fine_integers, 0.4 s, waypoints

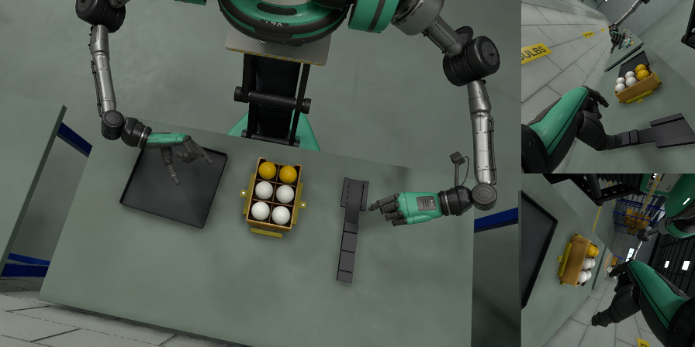R 417 -150 1063, 62 62 -47, -71 70 -1, 59, tips 15 -4 125, 15 97 126, 6 44 75, -10 40 66, -22 39 60. L 413 362 1033, 11 -36 -93, -23 90 -38, 43, tips 15 -7 124, 15 -86 126, 7 -44 74, -10 -40 66, -21 -39 59. Base. Camera 651 85 1941, -28 -6 -96, -20 98 -1
41715,-15010,106302,-8155,19333,4730,5911,1503,-377,12476,1496,9676,12568,649,4392,7455,-1002,4030,6601,-2164,3866,5966,41295,36247,103344,-3812,29983,-5837,4283,1470,-710,12448,1505,-8605,12561,653,-4382,7430,-977,-4035,6611,-2149,-3928,5928,0,0,0

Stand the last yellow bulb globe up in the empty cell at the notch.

done
